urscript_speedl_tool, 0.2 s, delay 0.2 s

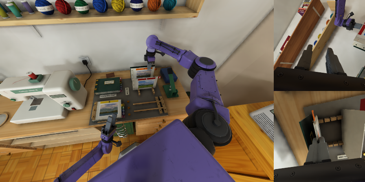R 101 502 610, 0 100 0, 13 0 -99, 4. L -143 524 192, 27 -71 65, 27 71 65, 36. Base. Head -31 54. Camera 1427, 0 81 59, 100 0 0

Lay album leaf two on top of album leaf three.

speedl(in_tool([-0.223, -0.001, -0.049, 0.00, 0.00, 0.00]), a=5) # right
rq_move(255) # right
speedl(in_tool([0.000, 0.000, 0.000, 0.00, 0.00, 0.00]), a=5) # left
rq_move(158) # left
set_base([0.000, 0.000, 0.00])
set_head([0.00, 0.00])
